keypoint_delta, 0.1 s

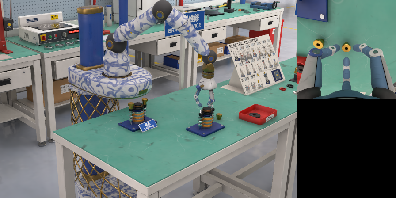R 302 793 2039, -1 100 -1, -39 0 92, 39, tips 0 -28 147, 24 14 146, -24 14 146. Base. Camera 848, 0 35 94, 100 -1 0

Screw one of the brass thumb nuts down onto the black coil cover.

R500512499502501496499501504t500500500i500500500m499501500 B500500500
